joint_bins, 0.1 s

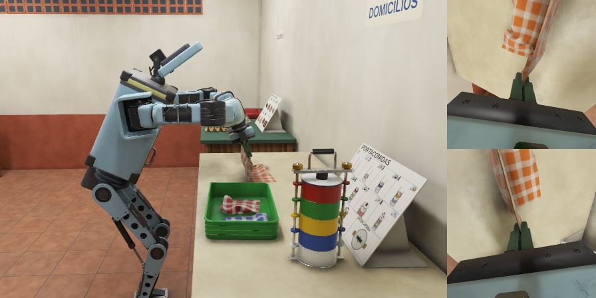R joints 123 36 -101 111 72 -83 -11, 529 -163 139, 34 -11 -94, 94 -2 34, 2. L joints 117 26 -93 103 69 -88 -12, 542 94 142, 35 9 -93, -94 2 -35, 2. Torso joints 413. Base. Camera 264 -1730 580, 9 96 -25, 100 -9 0

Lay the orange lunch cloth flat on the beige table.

126 129 126 134 123 129 134 13 126 129 126 134 123 129 132 1 128 128 128 128
